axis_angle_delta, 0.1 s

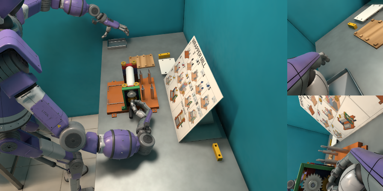R 453 -214 76, -25 94 21, 88 31 -35, 6, tips 15 33 124, 23 53 123, 6 54 124, -10 42 57. L 580 398 67, 0 1 -100, -94 34 0, 96, tips 15 36 106, 21 -129 107, 4 -131 108, -12 -131 105. Base. Camera 227 -927 878, 25 66 -71, 90 -42 -7

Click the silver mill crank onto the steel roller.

right position: 0.3 1.2 -0.2; rotation: -0.74 0.49 -0.46 0.3; gripper: 0.0; thumb: 0.3 2.9 -1.2; index: -0.2 -1.0 -0.4; middle: -0.1 -1.1 -0.6; ring: 0.0 0.0 0.0
left position: 0.1 0.1 -0.1; rotation: -0.94 0.35 -0.03 0.1; thumb: -0.1 0.0 0.0; index: 0.0 0.0 0.0; middle: 0.0 0.1 0.0; ring: 0.0 0.0 0.0
base: 0.0 0.0 0.0
